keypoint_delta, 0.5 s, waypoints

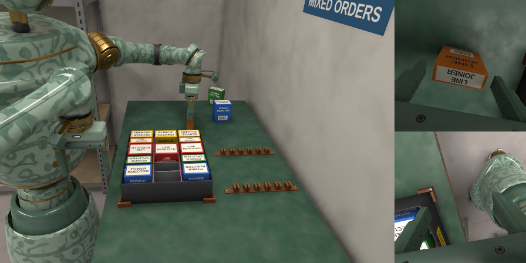R -248 431 547, 0 100 0, -99 0 -11, 86. L -2 469 979, 0 100 0, 1 0 -100, 90. Base. Camera 558, 2 49 87, 100 -5 0

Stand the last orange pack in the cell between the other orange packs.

R500500500 L501498500499500525501500475 B500500500
